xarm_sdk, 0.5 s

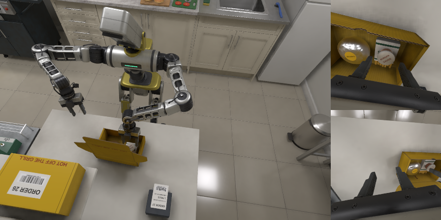R 372 -262 192, 22 18 -96, -27 95 12, 50. L 468 48 93, 26 -2 -96, 7 100 0, 68. Base. Camera 899 276 1118, -56 -5 -83, -13 99 4
right.set_servo_cartesian([371.9, -261.8, 192.0, 172.9, 14.9, -165.9])
right.set_gripper_position(389)
left.set_servo_cartesian([468.0, 47.9, 93.3, 180.0, 15.2, 176.0])
left.set_gripper_position(522)
base.move(0.0, 0.0, 0.0)

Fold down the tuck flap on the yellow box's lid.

right.set_servo_cartesian([419.3, -236.2, 226.3, 157.7, -6.0, -191.5])
left.set_servo_cartesian([461.8, 99.0, 181.8, 184.9, 22.5, 149.3])
base.move(0.2, 0.0, 0.0)
